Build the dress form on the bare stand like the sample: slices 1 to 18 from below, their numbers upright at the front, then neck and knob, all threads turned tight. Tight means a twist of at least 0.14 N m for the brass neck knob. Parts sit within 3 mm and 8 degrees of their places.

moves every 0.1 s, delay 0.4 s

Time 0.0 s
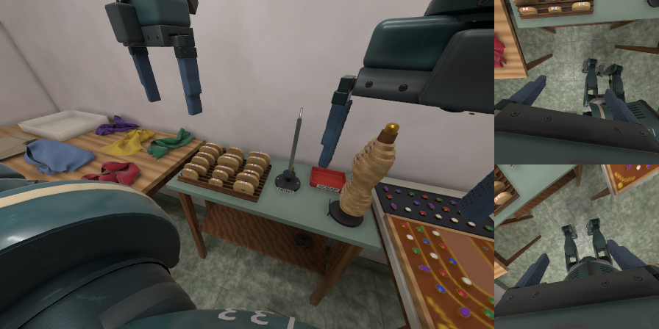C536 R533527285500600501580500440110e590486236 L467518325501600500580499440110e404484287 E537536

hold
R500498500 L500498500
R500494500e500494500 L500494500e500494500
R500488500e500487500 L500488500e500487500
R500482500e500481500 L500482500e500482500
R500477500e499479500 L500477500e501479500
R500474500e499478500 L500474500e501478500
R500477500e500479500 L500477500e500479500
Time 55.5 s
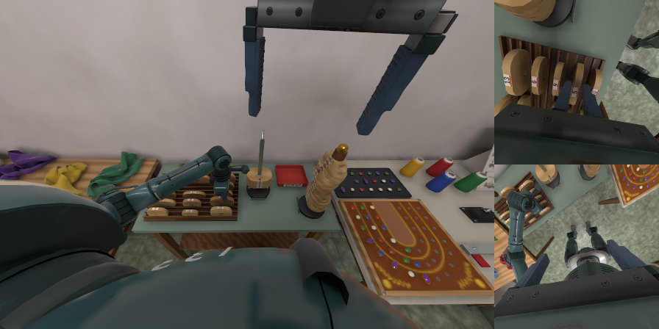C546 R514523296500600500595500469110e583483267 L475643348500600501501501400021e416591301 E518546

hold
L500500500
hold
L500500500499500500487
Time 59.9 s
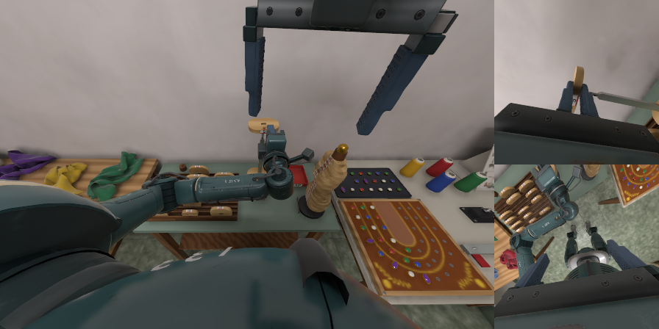C546 R514523296500600500595500469110e583483267 L516575367498500600500600500013e443588313 E518546

L500518500
L500525500
L501535500e499507492
L501545500e500509490
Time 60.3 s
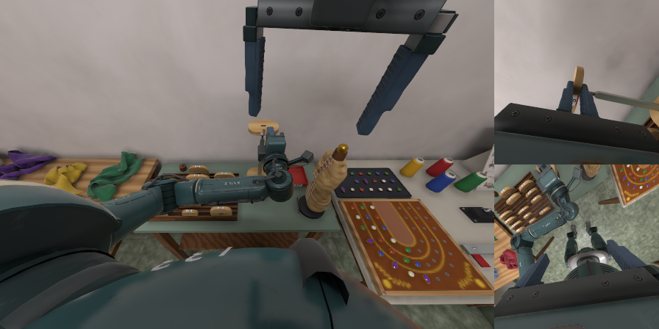C546 R514523296500600500595500469110e583483267 L516578367498500600500600500013e443589312 E518546

L500549499e501511488
L500551499e503511488
L501551500
L501551500
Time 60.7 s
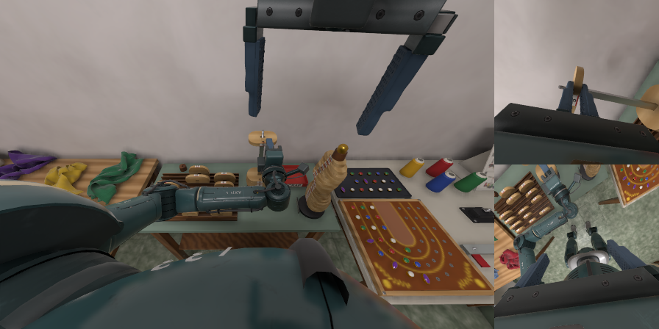C546 R514523296500600500595500469110e583483267 L516593367497500600500600500013e442593308 E518546

L501547499
L501542499
L501531500
L501520500
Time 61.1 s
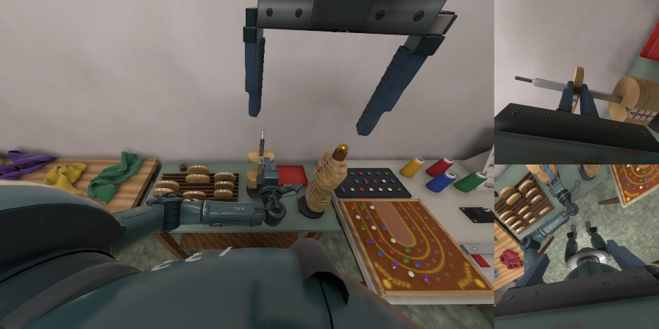C546 R514523296500600500595500469110e583483267 L516616367497500600500600500013e445598302 E518546

L501510500
hold
hold
hold
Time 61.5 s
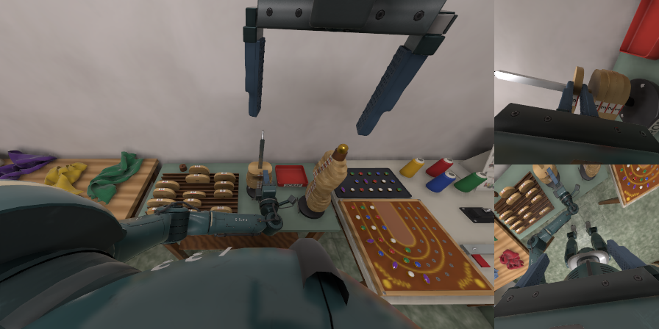C546 R514523296500600500595500469110e583483267 L515629367497500600500600500013e449600299 E518546

hold
L501500500500501500510
L501500500500501500508
L500499500
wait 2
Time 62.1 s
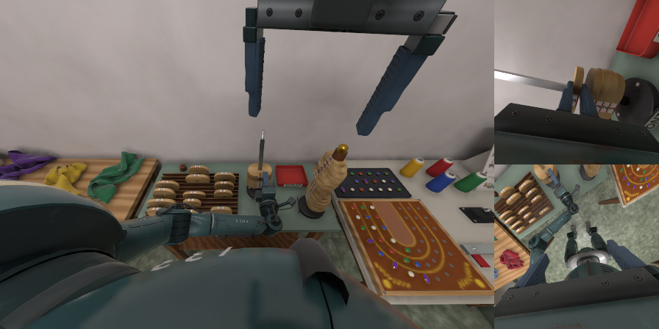C546 R514523296500600500595500469110e583483267 L515631367497500600500600500014e450601298 E518546

hold
L499498492
L499498478500499500500e495503496
L496498474494499500500
